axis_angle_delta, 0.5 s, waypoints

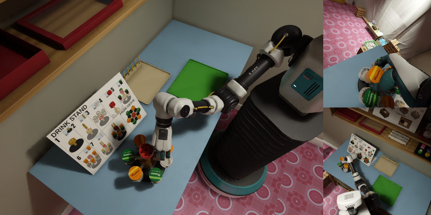R 612 -117 985, -1 0 -100, 58 81 -1, 45, tips 15 13 124, 24 73 126, 6 72 125, -10 42 56, -22 42 51. Base. Camera 766 110 1745, -27 -46 -84, -87 50 0

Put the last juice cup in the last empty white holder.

position: 1.1 2.1 -2.0; rotation: 0.05 -0.24 0.97 2.8; gripper: 3.0; thumb: 0.1 1.6 -0.2; index: -0.1 -0.9 -0.1; middle: 0.0 -0.8 -0.2; ring: 0.0 0.0 0.1; little: 0.1 -0.1 0.1
base: 0.0 0.0 0.0
